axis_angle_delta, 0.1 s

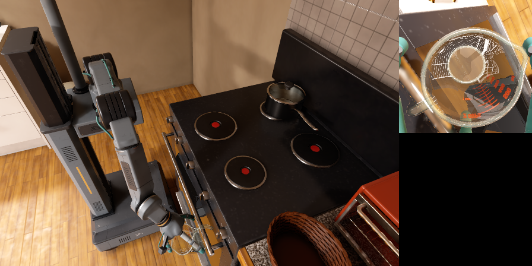R 213 -628 730, 44 -25 -86, -34 84 -42, 142, tips 0 -82 146, 71 41 146, -71 41 146. Camera 113 -1005 1656, 26 67 -69, 93 -36 0

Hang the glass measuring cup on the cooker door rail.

position: -0.6 0.0 0.9; rotation: 0.96 0.21 0.21 0.1; thumb: 0.0 -0.1 0.0; index: 0.0 0.0 0.0; middle: 0.0 0.0 0.1
